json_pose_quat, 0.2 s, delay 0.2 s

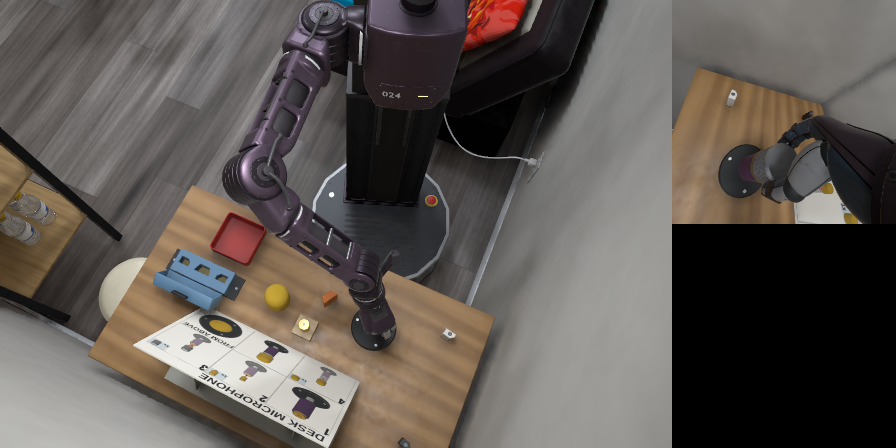R 511 -27 949, -19 -12 -98, 82 53 -22, 47, tips 13 9 105, 21 69 106, 6 69 105, -8 36 47, -18 35 43. Base. Camera 751 -80 2092, -36 -4 -93, -7 100 -2
{"arm": {"position": [0.511, -0.027, 0.949], "rotation": [0.055, -0.475, -0.873, 0.097], "gripper": 0.047, "thumb": [0.013, 0.009, 0.105], "index": [0.021, 0.069, 0.106], "middle": [0.006, 0.069, 0.105], "ring": [-0.008, 0.036, 0.047], "little": [-0.018, 0.035, 0.043]}, "base": [0.000, 0.000, 0.000]}

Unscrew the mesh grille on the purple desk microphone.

{"arm": {"position": [0.511, -0.028, 0.948], "rotation": [0.085, -0.730, -0.673, 0.078], "gripper": 0.051, "thumb": [0.013, 0.006, 0.105], "index": [0.020, 0.072, 0.106], "middle": [0.006, 0.071, 0.105], "ring": [-0.008, 0.034, 0.054], "little": [-0.018, 0.034, 0.046]}}
